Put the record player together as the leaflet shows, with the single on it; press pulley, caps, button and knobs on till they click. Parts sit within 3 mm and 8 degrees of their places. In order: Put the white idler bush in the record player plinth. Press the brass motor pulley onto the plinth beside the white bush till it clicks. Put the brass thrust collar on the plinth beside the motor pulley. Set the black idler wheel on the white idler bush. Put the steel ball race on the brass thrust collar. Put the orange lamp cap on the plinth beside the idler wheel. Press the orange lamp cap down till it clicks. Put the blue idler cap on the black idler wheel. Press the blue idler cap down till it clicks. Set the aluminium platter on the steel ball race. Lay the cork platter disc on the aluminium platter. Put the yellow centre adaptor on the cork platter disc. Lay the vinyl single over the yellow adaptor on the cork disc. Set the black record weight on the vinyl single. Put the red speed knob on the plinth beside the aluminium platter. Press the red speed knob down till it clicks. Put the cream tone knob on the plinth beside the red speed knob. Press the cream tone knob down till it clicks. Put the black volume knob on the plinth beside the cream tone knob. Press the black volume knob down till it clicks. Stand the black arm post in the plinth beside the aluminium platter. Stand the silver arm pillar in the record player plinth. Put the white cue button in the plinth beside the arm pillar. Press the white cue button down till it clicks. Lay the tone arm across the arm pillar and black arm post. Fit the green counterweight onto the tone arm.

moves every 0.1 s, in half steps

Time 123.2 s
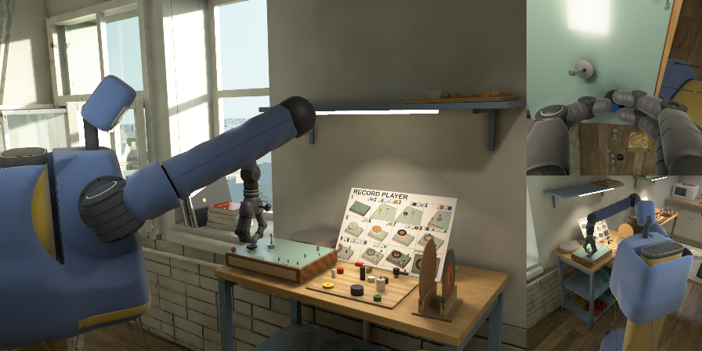C509 R485632692500600500439500421003t500486659i515507658m485514661e520511595

R498506502
R496506502
R496508500
R496510500
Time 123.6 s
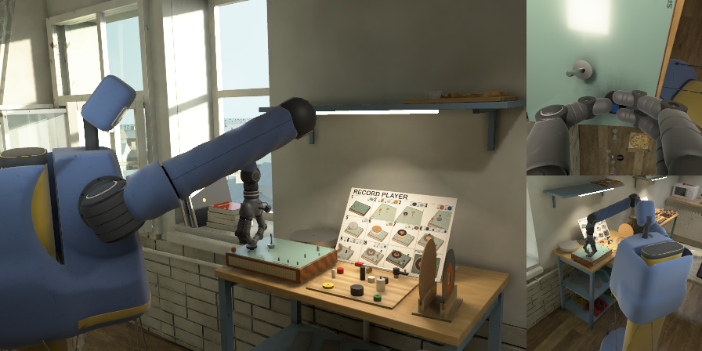C509 R485633692500600500439500421003t500486659i515507658m485514661e521512596

R498508502
R498502502
hold
hold
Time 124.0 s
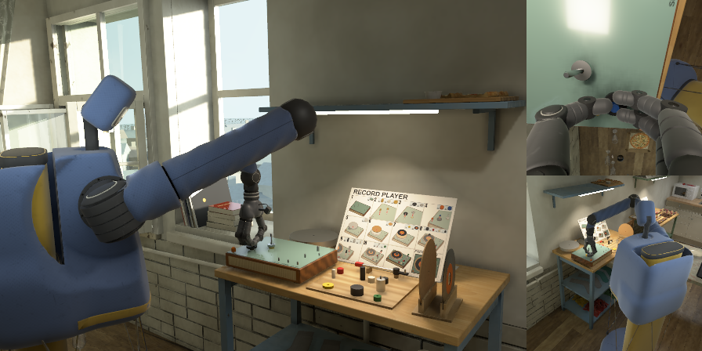C509 R485635692500600500439500421003t500486658i515507658m485515661e521513596

Rt500502499m500496498
R498496500t500501500m500499500
R498486502t500498500i500502500m500502500
R496478502t500497500i500503500m500503500e494484495
R496480502t500495500i500505500m500505500
